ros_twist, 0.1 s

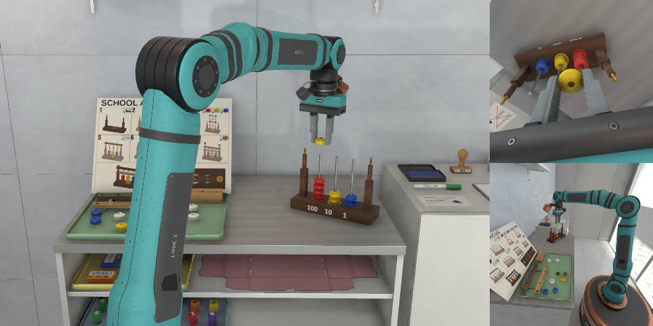R 719 -218 214, 0 0 -100, 26 96 0, 29. Camera -659 -412 599, 91 27 -31, 28 -96 0

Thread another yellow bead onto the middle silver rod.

twist: {linear: {x: 0.044, y: -0.083, z: -0.014}, angular: {x: 0.00, y: 0.00, z: 0.00}}
gripper: {position: 0.000}
